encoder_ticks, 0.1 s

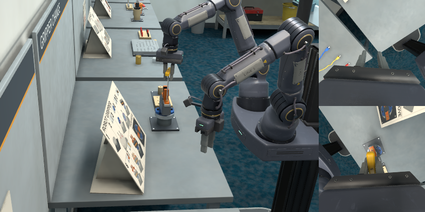R joints -24 30 -4 85 -17 73 -44, 483 -105 264, 0 0 -100, 94 -33 0, 17. L joints 7 14 -14 100 -17 60 -55, 409 382 205, 0 -1 -100, -68 -74 1, 32. Torso joints 578. Base. Camera 734 1535 921, -12 -89 -43, -99 11 5
1777,2386,2000,3015,1849,2878,1543,17,2132,2212,1891,3182,1851,2735,1418,32,578,0,0,2048

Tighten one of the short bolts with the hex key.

1729,2391,1932,3017,1881,2869,1861,0,2132,2212,1891,3182,1851,2735,1418,32,578,0,0,2048
